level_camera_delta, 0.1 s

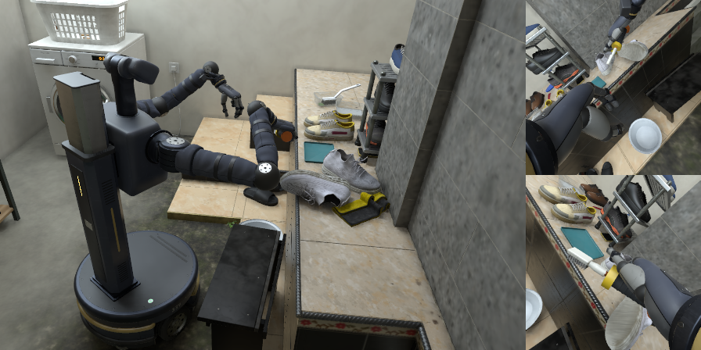R 135 731 1432, 20 98 6, 88 -20 43, 0, tips 65 96 79, 22 51 88, 5 47 83, -12 44 78, -29 46 70. L -101 708 1654, 7 98 -19, -91 14 39, 34, tips 15 -22 124, 24 -71 126, 7 -71 125, -10 -40 66, -21 -39 60. Base. Camera 1564, 3 53 85, 100 -6 0

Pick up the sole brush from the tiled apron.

R500500500t499499501i500498496m500499494r500500496l500500499 L500500500500500500499t500499500i500500500r500500499l500500500 B493500490
